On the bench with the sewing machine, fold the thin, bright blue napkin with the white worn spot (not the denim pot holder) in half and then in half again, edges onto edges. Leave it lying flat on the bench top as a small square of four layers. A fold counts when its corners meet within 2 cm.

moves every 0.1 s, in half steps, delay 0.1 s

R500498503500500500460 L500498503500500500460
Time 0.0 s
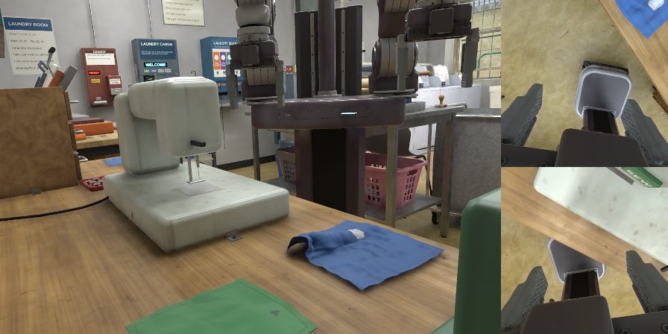C512 R503509443500600499404500527094e506411499 L581504410500600501404500527094e592412469

R505502496500496500460 L497506497500508500460
R514508489500492500460 L493516488499518498460
R524516478498486501479 L488530476500534497479
R532520469497480500500 L483540467502548496500
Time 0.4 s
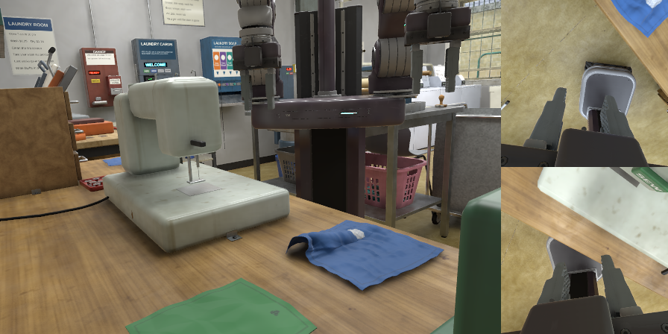C512 R505510441500600499403500523033e507411498 L580506408501600500407501536033e592413467

R539526463497474500500 L482546463501556494500
R544530456497470500500 L481548461499560496500
R547532454497470500500 L481546464499562496500
R550532454497468500500 L481544464499564496500
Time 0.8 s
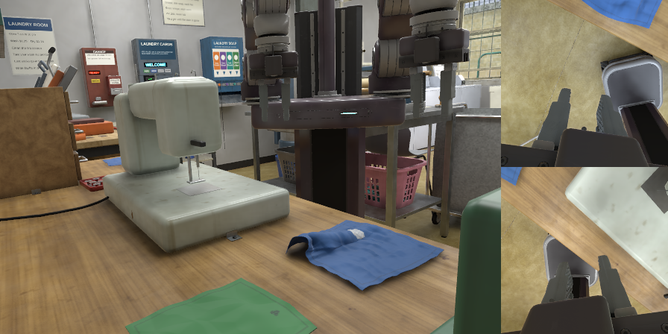C512 R513516432500600498400500504033e510416490 L576516400505600501429503571033e588420457

R550532454496468498500 L481544464499562496500
R549534452496468498500 L482542466499562493500
R548534451497468500500 L482542466499564493500
R548536451497468500500 L482542466499564496500
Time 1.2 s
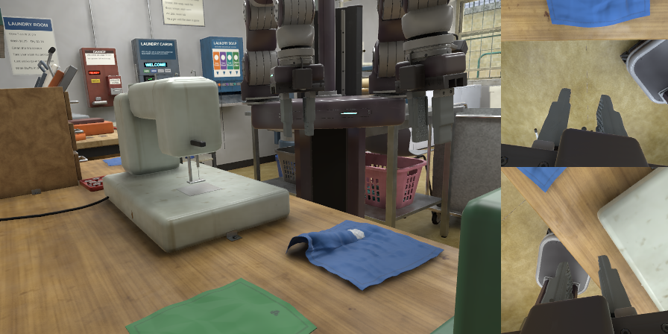C512 R524524422501600497402500481033e515423480 L572526392509600498468504595033e583428449

R545540453496470498500 L482542466499562496500
R540544454496472498500 L482540466499562496500
R531550456497474497500 L481542467499562496500
R524556457497476497500 L481544464499562496500
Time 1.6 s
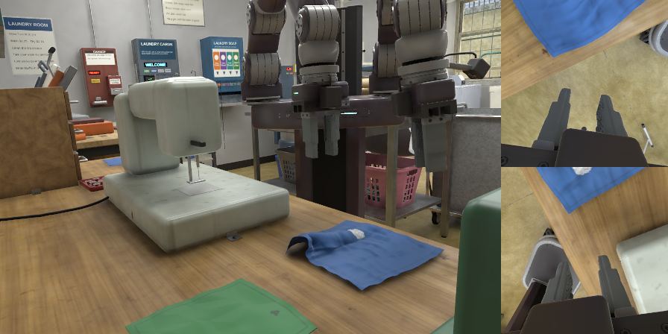C512 R533533412502600496408500460033e520433471 L568535385510599495514504599033e580436443

R520560458497478500500 L480544462499562496500
R518558459497480500500 L478544461499562496500
R515554465496482498500 L478546461499560496500
R512546470496484498500 L480544462499556496500
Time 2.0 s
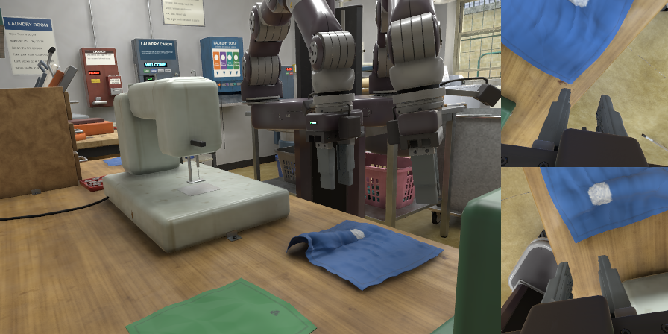C512 R537546403503600496416500447033e523446462 L564545376510599491556502583033e577447437

R508536475497488500500 L482536468499546496500
R506524482499492498500 L487528477497534497500
R505514491499496498500 L490516488499520498500
hold
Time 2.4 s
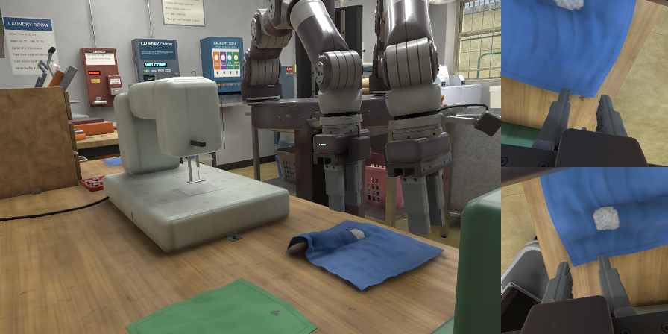C512 R539553398504600495420500440033e524455457 L561553370510599488579500562033e574457433

hold
L501498502498500501500
L501498502
R498498501
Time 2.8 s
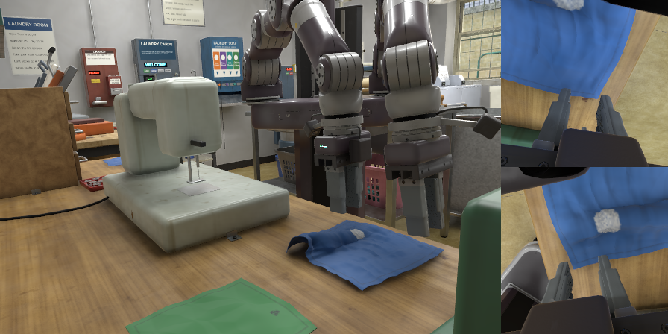C512 R539553398504600495420500440033e524456457 L561553369509599488580500561033e574459432

hold
hold
R498496504 L498496504
hold
L498496504
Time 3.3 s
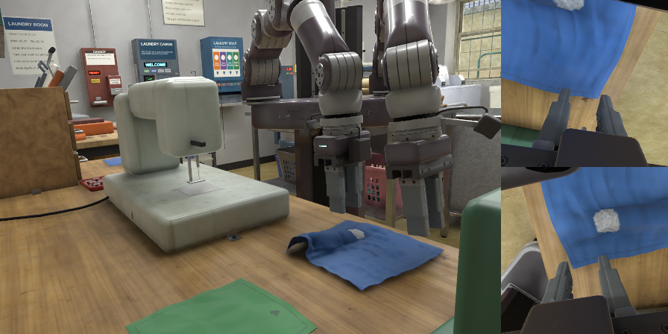C512 R539553398504600494420500440033e524456457 L560553370509599488580500561033e574458432

hold
hold
R499512496500498500500 L498512501
R498526491 L497526500499500498500
R498532491500498500500 L494532499
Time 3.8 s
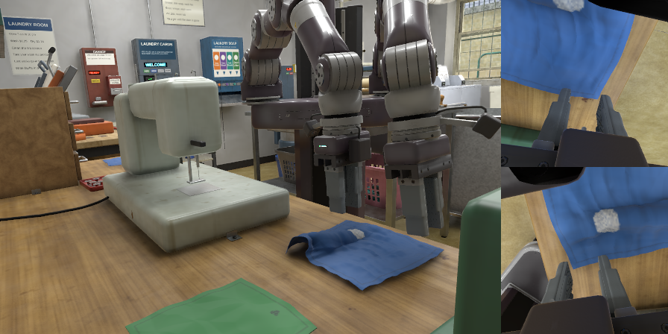C512 R539554397504600495420500439033e524457457 L560554370509599488580500561033e574459432

R498528494 L494524499
R499516498497498500500 L498514501500498500500
hold
hold
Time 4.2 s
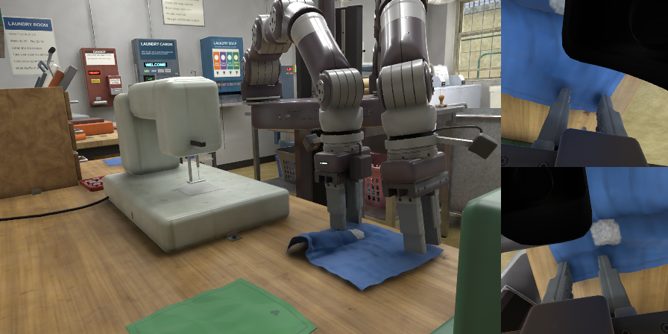C512 R539560396504600495421500438033e524463455 L559560369510599488579500561033e573464431

hold
L500498503
R498502501 L500502503
R500504503 L500504503
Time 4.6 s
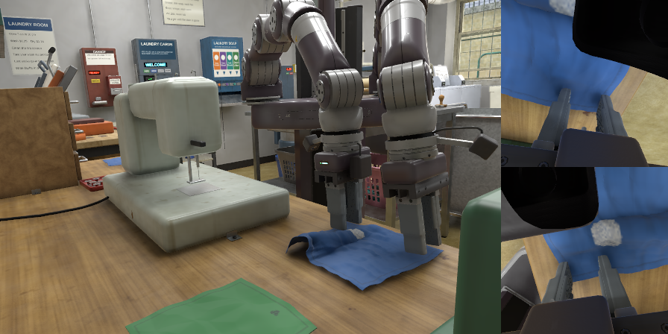C512 R539560396504600494421500438033e524462455 L560560369510599488579500561033e573464431

R500506503 L501504502
R501504502 L501504502
R500506500 L500504500
L500506500
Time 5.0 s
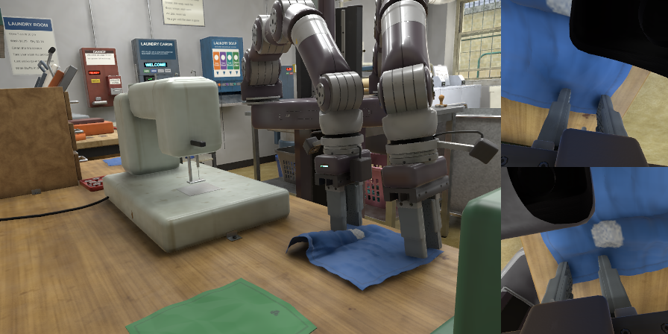C512 R539561395504600494421499438033e524463455 L560561369510599488579500561033e573465431

hold
L500508503
R500506503
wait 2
R500506503500500500496 L501506502500500500496
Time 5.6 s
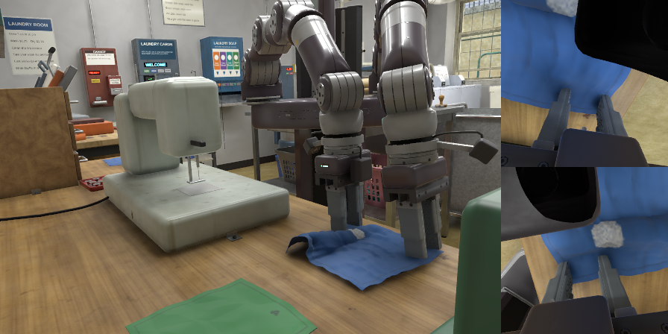C512 R539561395504600494421499438033e524464455 L560561369510599488579500561033e573466431

hold
R500506503500500500496 L501508502500500500496
hold
R497506503500500500496 L500506503498500501496
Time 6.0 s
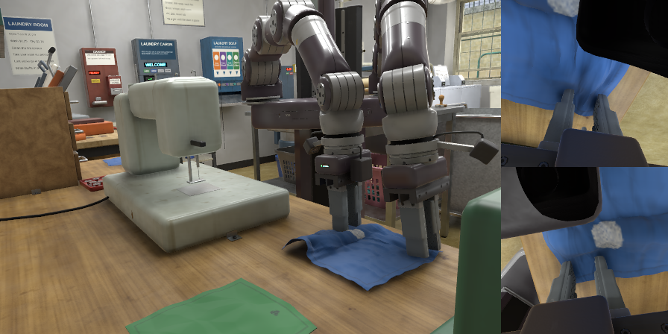C512 R539561395504600494421499438025e524464455 L560561369510599488579499561025e573466431

hold
R500506503502500499496 L500508503500500500496
hold
R500506503500500500496 L498506501500500500496
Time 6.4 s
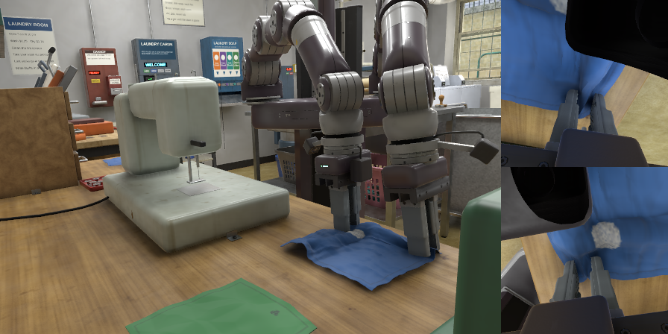C512 R539561395504600494421500438018e524464454 L560561369510599488579500561018e573466431

hold
R500506503500500500496 L500506503500500500496
hold
R498506504500500500497 L500506503500500500497
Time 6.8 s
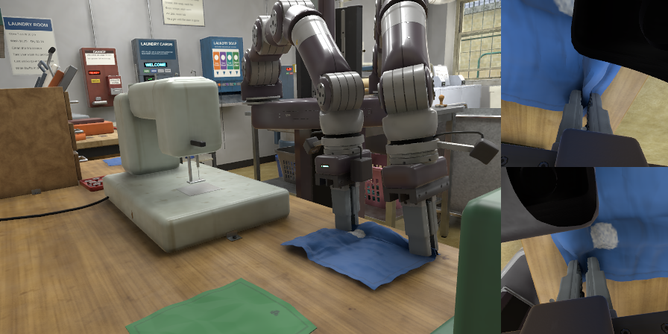C512 R539561395504600494421500438010e524464454 L560561369510599488579500561010e573466431

hold
R498506504500500500497 L500506503500500500497
hold
L501508502
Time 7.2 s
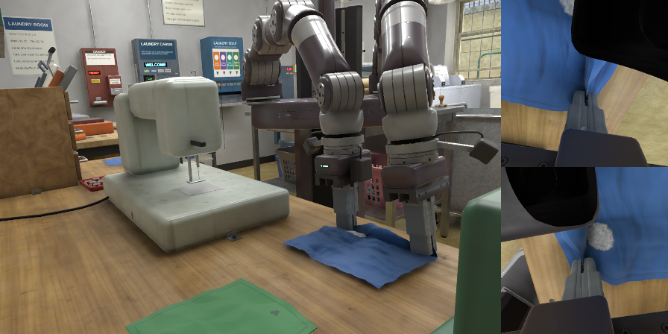C512 R539561395504600494421499438002e524464455 L560561369510599488579500561002e573466431

hold
R498498504 L500498503
R497480503501502502506 L500480503498500501500
R498454501 L500456503497500503500
R501428502498500501500 L500430503495500504500
R504416507497500503500 L502414506
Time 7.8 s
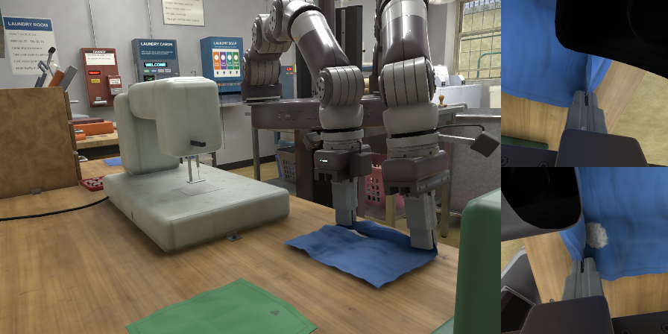C512 R539557395503600494421499439002e524461455 L560557369509599487579501561002e574462432

R505412509495500504500 L506410508498500504500
R506412508494500502500 L509412508498500504500
R509412508494500502500 L509412508497500503500
R508414509494500502500 L508414509497500503500
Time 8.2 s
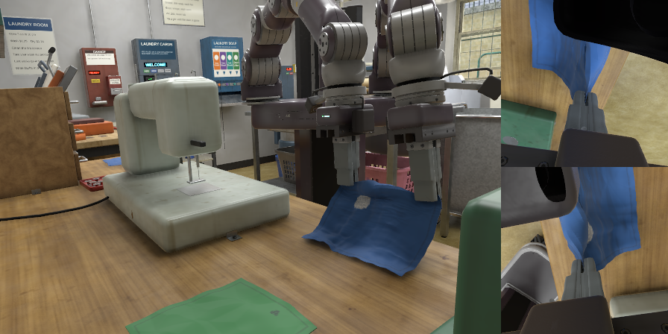C512 R540539396502600490421495439002e524447461 L561539370506599485579505561002e576448436

R506418508 L508416509497500503500
R506430508497500503500 L506430508497500503500
R505448506497500503500 L505448506
R501470504 L503468503
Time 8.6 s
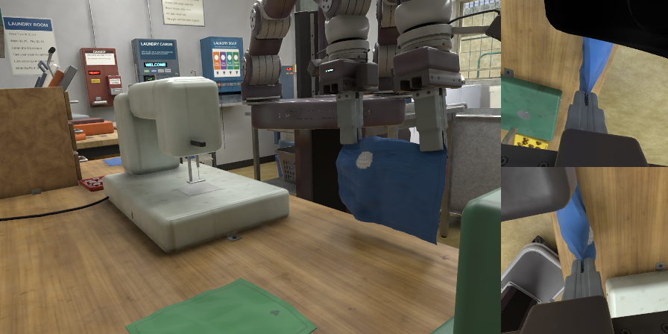C512 R542522397500599487421492439002e525437467 L562523371504598482579508561002e579436442

R500486503
hold
hold
hold
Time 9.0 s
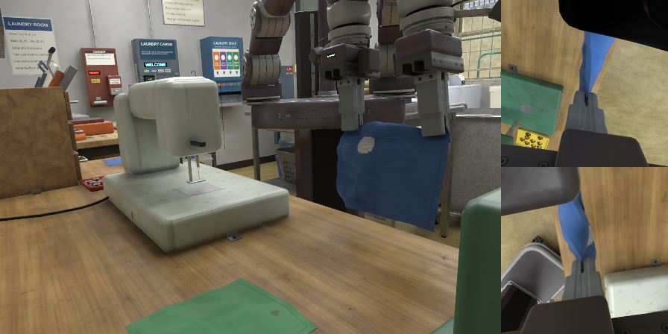C512 R542518398500599486421491439002e525435468 L563519371504598482579508561002e580435443

hold
hold
R500500503 L500498503
hold
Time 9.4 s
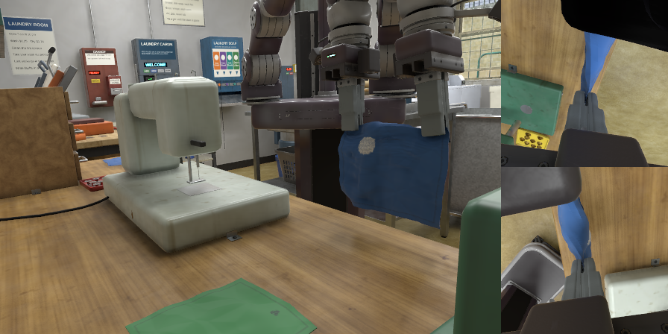C512 R542518398500599486421491439002e525435468 L563519371504598482579508561002e580435443

L500498503498500501500
hold
hold
hold
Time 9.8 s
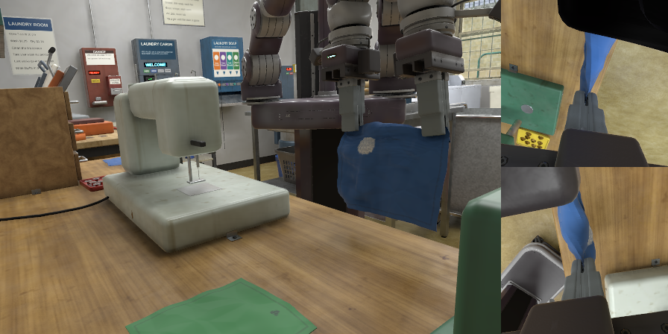C512 R542519398500599486421491439002e525435468 L563519371503598481579509561002e580434443

hold
hold
hold
hold
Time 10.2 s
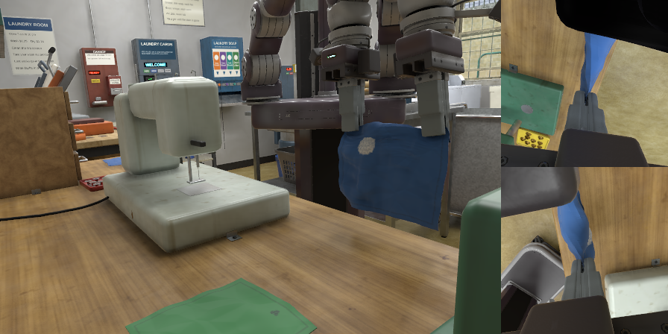C512 R542519398500599486421491439002e525435468 L563519371503598481579509561002e580434443

hold
hold
hold
hold
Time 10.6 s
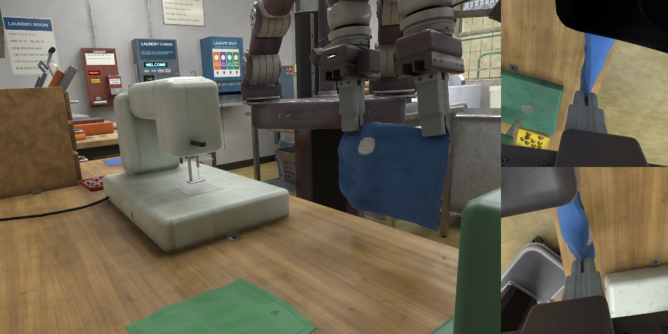C512 R542519398500599486421491439002e525435468 L563519371503598481579509561002e580434443

hold
R496520501 L496518501
R490542498501500504500 L490540498501498502500
R479558486502500506500 L477558488
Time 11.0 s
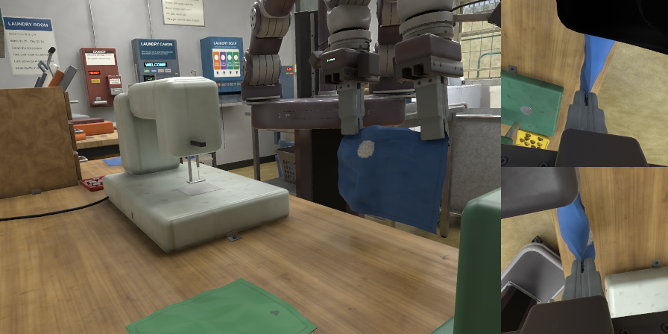C512 R542522398499599486421491439002e525436467 L562521371503598482579509561002e580435443

R467560475501500504500 L465562477498500504500
R455558467498500504500 L456558469494500505500
R448552462 L450552464491500505500
R447548463497500503500 L446548462489500506500
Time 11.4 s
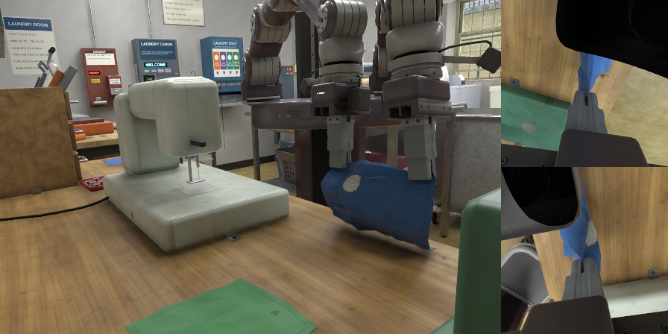C512 R534534392496599487422489439002e524445461 L555534365501598480578511561002e576446437

R446546462494500502500 L444546460489500506500
R450542464 L447542463489500506500
R456540469 L456540469491502505500
R477532485 L477532485497502500500
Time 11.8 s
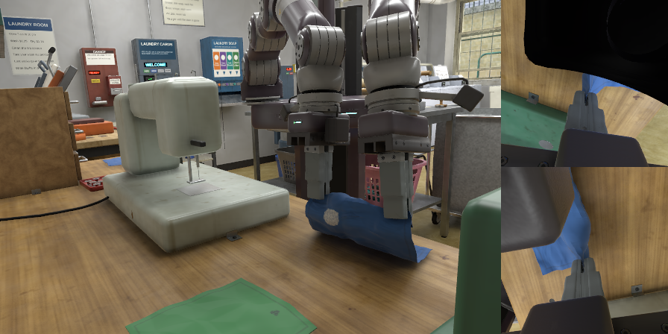C512 R523544383495599485422487439002e519456455 L544544357498597475578518560002e570461433

R505524503502502496500 L504524505503500495500
R533520527506500492500 L531520526508500491500
R550522542510500487500 L549520540513500487500
R550520539511500488500 L549520540513500487500
